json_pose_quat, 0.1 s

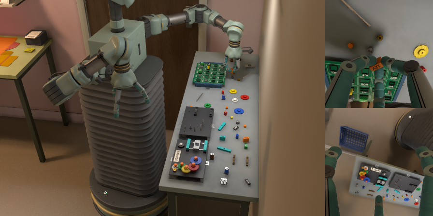R 285 -444 321, 0 0 -100, 0 100 0, 142, tips 0 -82 147, 71 41 147, -71 41 147. L 524 351 70, 1 -1 -100, 75 -66 1, 10, tips 0 13 146, 12 -6 147, -12 -6 147. Base. Camera 905 -1489 1164, -33 74 -59, 92 38 -4
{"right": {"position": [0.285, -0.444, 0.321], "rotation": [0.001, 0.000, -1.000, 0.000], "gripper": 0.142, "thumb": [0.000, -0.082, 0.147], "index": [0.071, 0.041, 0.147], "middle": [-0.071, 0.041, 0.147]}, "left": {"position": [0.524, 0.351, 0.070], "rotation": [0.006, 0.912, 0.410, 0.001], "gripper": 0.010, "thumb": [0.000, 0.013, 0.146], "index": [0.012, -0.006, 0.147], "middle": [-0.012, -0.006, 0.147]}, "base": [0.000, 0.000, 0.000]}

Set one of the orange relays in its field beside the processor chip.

{"right": {"rotation": [0.002, 0.000, -1.000, 0.000]}, "left": {"position": [0.502, 0.368, 0.071], "rotation": [0.005, 0.811, 0.585, -0.003], "gripper": 0.000, "thumb": [0.000, 0.009, 0.144], "index": [0.005, -0.003, 0.143], "middle": [-0.004, -0.003, 0.143]}}
